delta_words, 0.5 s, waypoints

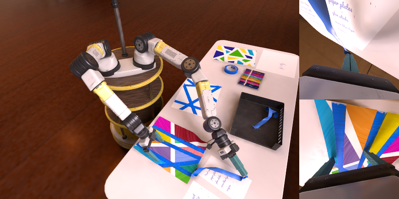R -12 912 510, 49 86 -15, 29 0 96, 110. L 385 862 344, 45 43 -79, 70 37 60, 1. Camera 929, -5 70 71, 100 7 0

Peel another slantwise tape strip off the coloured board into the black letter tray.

R left 4 down 11 away 2 tipleft 1 L right 10 near 1 tipnear 1 ccw 1 tipright 1 close 1
